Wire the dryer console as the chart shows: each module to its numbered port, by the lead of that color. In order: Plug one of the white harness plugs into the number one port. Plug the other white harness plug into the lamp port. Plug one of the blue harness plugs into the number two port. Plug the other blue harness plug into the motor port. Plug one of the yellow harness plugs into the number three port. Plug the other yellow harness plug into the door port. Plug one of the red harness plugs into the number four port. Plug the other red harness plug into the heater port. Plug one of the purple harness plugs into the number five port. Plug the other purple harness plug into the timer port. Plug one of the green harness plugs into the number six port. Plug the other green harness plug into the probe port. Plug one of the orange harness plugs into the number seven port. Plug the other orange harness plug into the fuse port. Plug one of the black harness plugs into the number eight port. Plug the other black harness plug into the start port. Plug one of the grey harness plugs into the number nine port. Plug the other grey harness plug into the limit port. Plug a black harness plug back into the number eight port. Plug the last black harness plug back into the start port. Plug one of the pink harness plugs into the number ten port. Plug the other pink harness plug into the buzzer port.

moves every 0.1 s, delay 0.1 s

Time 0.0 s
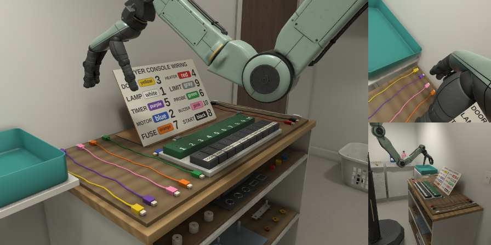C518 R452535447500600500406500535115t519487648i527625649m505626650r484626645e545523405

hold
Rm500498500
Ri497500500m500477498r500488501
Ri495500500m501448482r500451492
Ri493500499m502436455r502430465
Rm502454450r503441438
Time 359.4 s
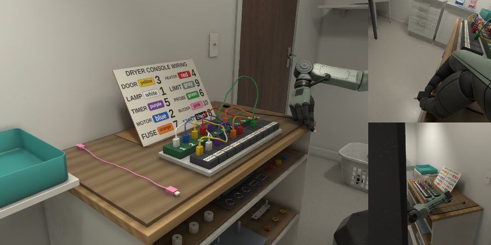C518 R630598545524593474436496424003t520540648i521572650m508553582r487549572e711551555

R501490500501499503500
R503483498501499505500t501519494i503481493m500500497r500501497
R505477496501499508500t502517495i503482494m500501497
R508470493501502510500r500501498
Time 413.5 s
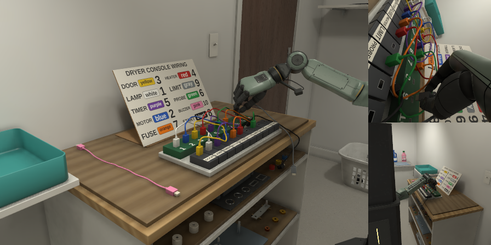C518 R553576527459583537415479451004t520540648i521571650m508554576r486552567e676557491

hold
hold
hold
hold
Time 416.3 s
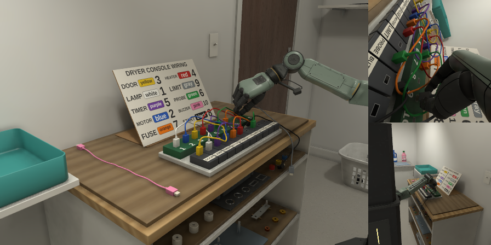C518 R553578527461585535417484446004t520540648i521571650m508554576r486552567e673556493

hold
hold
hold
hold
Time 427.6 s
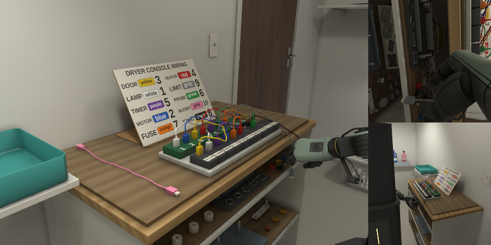C518 R604619496508568573405484525016t519532649i521580650m508553590r487548580e707562479

R499515507503504500500
R500512507502502498500
R501508505501501498500
hold
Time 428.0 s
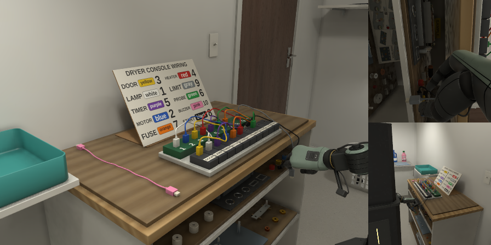C518 R603625499512562577407479531016t519532649i521580650m508553590r487548580e701562477

R500501501
hold
R500500500
R500500500
R499503504
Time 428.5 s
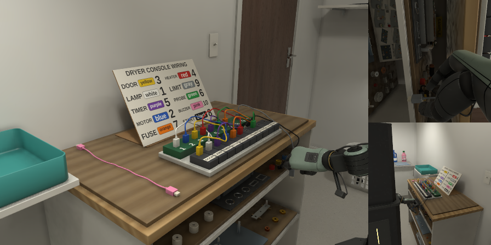C518 R603626499512562577407480531016t519532649i521580650m508553590r487548580e701562477

R499506508
R499508511
R499509513499499501500
R500509512
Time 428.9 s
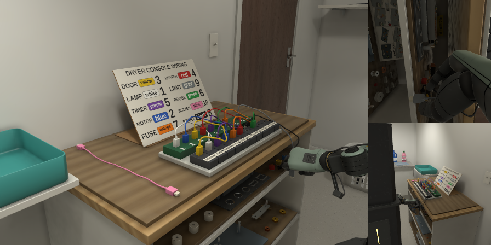C518 R603628502513562577407480531016t519532649i521580650m508553590r487548580e701562477

R501507510
R501505507
R501504505
R501503503
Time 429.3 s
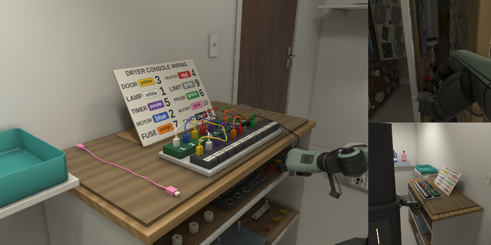C518 R603631507511563577407479531016t519532649i521580650m508553590r487548580e701562477

hold
hold
Rt500502500i500499500
Rt500506500i500495500
Rt500507500i500494500
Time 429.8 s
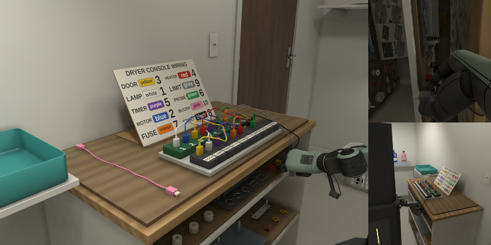C518 R603632508511563577407479531014t519533649i521580650m508553590r487548580e701562477

Rt500506500i500494500
Rt500505500i501494500
Rt500503500i501494500
Rt501508497i502491497m500500499r500500499
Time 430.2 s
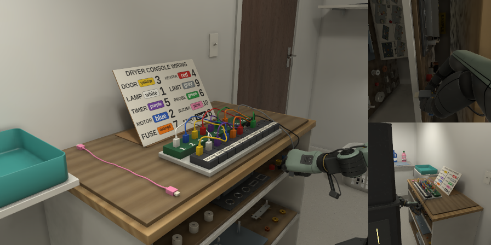C518 R603632508511563577407479531005t519539649i521574651m508553590r487548580e701562477

Rt502521492i503480492m500500496r500500497
Rt504533486i505470486r500500496
Rt504534486i506470486m500500496
Ri505469486m500500496r500500497
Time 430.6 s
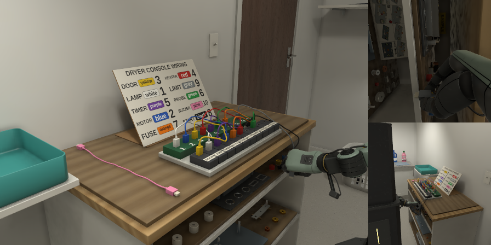C518 R603632508511563577407479531002t519541648i523571650m508553586r487549577e701562477

Rm500500496r500500497
Rt505533486m500500496r500500497
Rm500500496r500501497
Rt506533486m500500496r500501497
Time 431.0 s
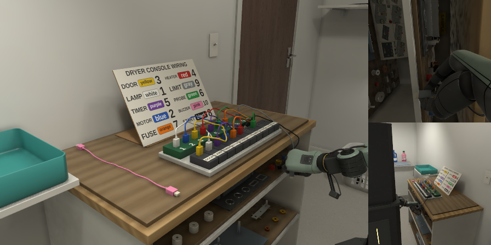C518 R603632508511563577407479531002t518541648i524571650m508553581r487549573e701562477

R502498498
R506496495500498501500t505533486i504468485m500501497r500501497
R511492491500496502500
R516488487500495503500
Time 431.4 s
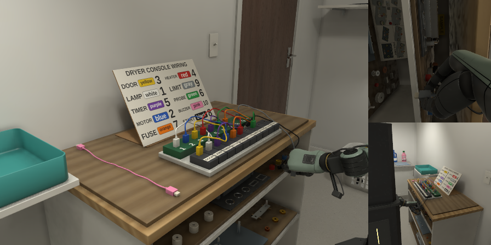C518 R605631506509563577407478529002t518541648i522571650m508554577r487550569e703562478

R515479485499494503500r500501498
R511471485497494502500
R503461486494495502500
R496452488492496501500
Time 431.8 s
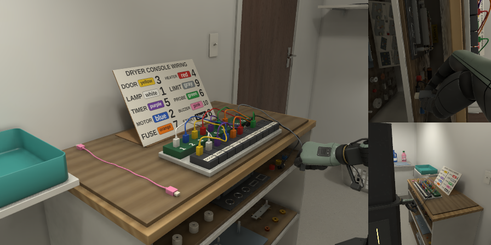C518 R610620499500566575405476521003t518541648i522571650m508554576r487551567e715561482

R491445489491496500500
R487441490491494501500
R487440491492492501500
R487440491493491502500
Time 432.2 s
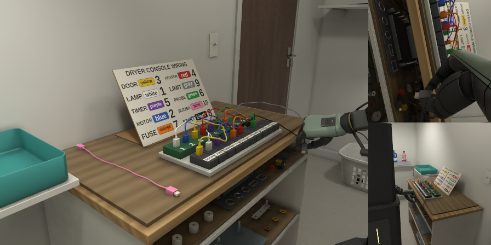C518 R605596494493576565404477516003t518541648i522571650m508554576r487551567e721560484

R482443492495488502500
R477447494496485502500
R470451496499481503500
R463456499503477504500
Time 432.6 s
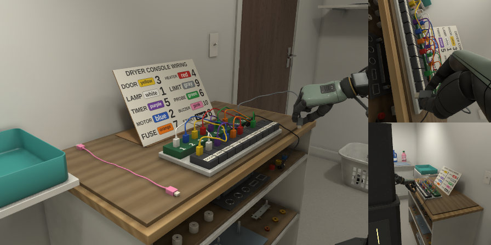C518 R596571490478580555403475498003t518541648i522571650m508554576r487551567e718561481

R460461501506476506500
R460466502507477507500
R461474503509478508500
R462484505510478508500
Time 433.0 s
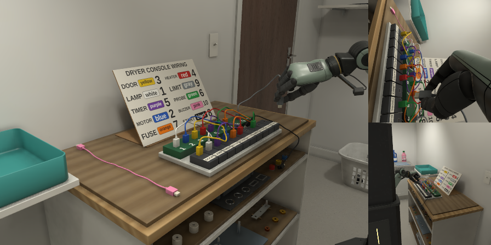C518 R577554490453572550413469462003t518541648i522571650m508554576r487551567e706562478

R466498506509480507500
R471515509508483506500
R477530510507486504500
R482539510504489501500
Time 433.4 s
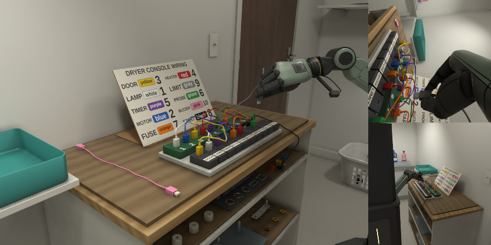C518 R562555493433560543430469435003t518541648i522571650m508554576r487551567e698562479

R487540508502493499500
R490536506501496497500
R493529503500498496500
R497521502499499496500
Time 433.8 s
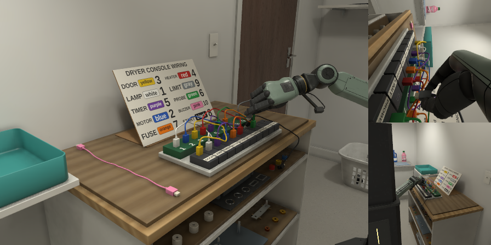C518 R556571496430561539436473428003t518541648i522571650m508554576r487551567e696561480

R499513501499500497500
R499507500
R500504500
hold
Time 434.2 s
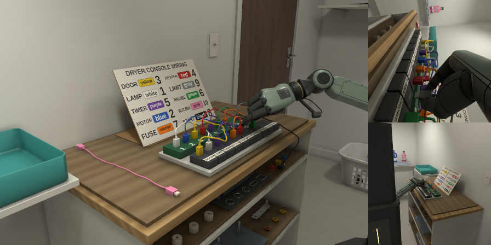C518 R556576496432563538435474428003t518541648i522571650m508554576r487551567e694561481

hold
hold
hold
hold
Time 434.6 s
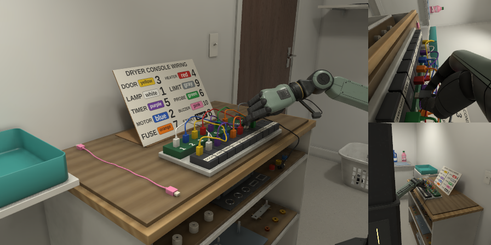C518 R556576496433563538435474428003t518541648i522571650m508554576r487551567e694561481

hold
hold
R499502500501499498500
R499504500502498497500
R499504500
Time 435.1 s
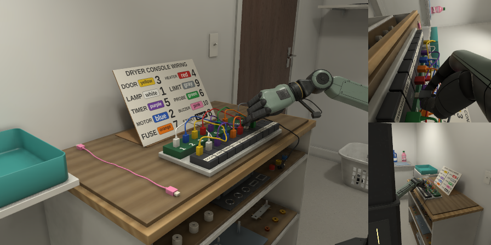C518 R556577496433564538436476427003t518541648i522571650m508554576r487551567e694561481

R500503500
R500503500500501500500
R501504500500502500500
R501505500498502501500
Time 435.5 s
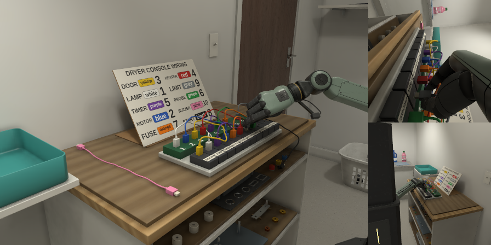C518 R555579497434564539435477427003t518541648i522571650m508554576r487551567e693561481

R500505500497502502500
R500504501
R501503500
R500503500500500500500
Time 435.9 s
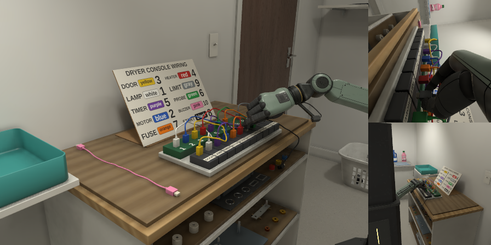C518 R556580497433564538434474429002t517541648i521571650m508554576r487551567e695561481

hold
hold
hold
R500504500500500500500
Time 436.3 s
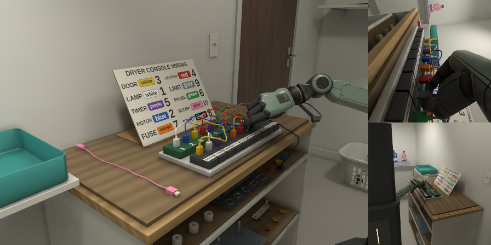C518 R556580497433564538434474429002t517541648i521571650m508554576r487551567e695561481

R500505499
R501506499499500501500
R501507500498501502500
R500509500497502502500
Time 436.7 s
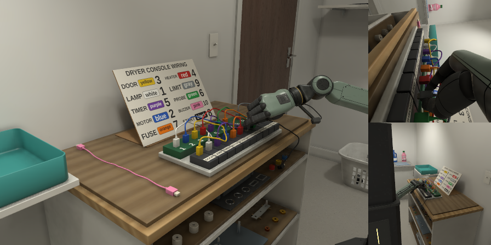C518 R556580497432563538434471430002t516541648i521571650m508554576r487551567e695561480

R500510500497502502500
R501509500498501501500
hold
hold
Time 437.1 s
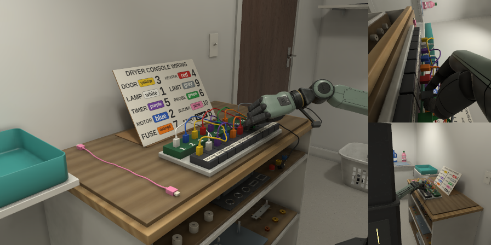C518 R556581496431562537434467433001t513542647i521571650m508554576r487551567e697561480

R500508500500500500500t512532487
R500510500500500502500
R501511500500500502500
R500513500499500501500
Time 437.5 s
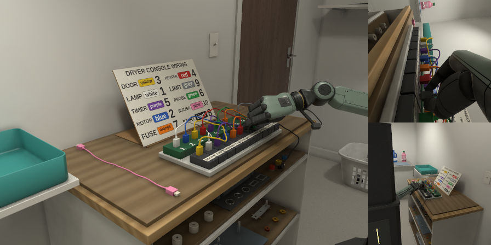C518 R556582497429559538435465433001t513543647i521571650m508554576r487551567e698562480

R500515500498500501500
R500516500497500501500t510532487
R500517500497499501500
R500518500497499501500
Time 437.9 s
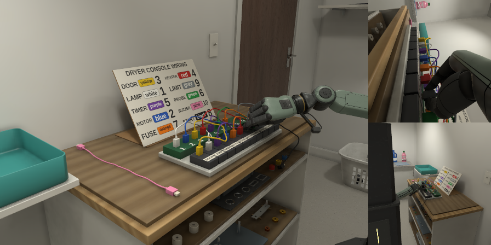C518 R556583496427557536436460434000t509545646i521572650m508554576r487551567e699562480

hold
hold
hold
hold
hold
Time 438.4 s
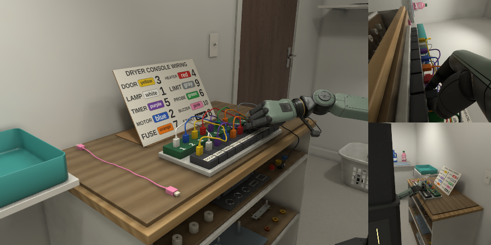C518 R556585496425557535437457435000t507547645i522572650m508554576r487551567e700562480

R499504500t508514496i503482494
R499499500t500501500i500499500
R499499500t500499500i500501500
R499499500500500500500
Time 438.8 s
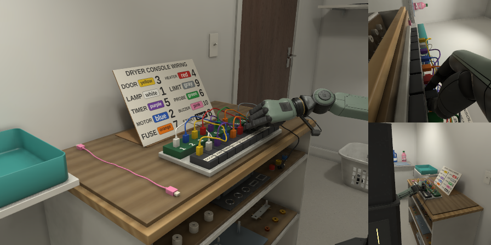C518 R556585496426558534437458435000t506545646i522573651m508554576r487551567e700562480

Rt501499500i500500499
Ri499501500
R501497500t501495500i499504500m500500501r500500501
R503495499500499501500t507491502i499505500m500501504r500498506
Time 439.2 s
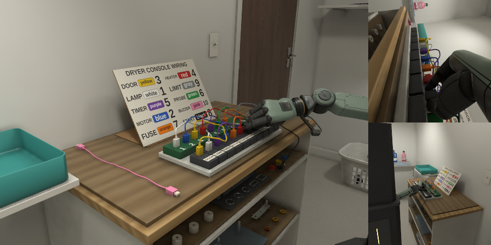C518 R556584496426558535437458435001t507544646i521575651m508554576r487551567e700562480

R506491497498500502500t511489502i499504499m500500506
R509487496495500502500t512490503i499500500m500499505r500499506
R511484496490501502500t511492502i500498500m500496506r500499507
R510483497484502502500t503500501m500498506r500499506
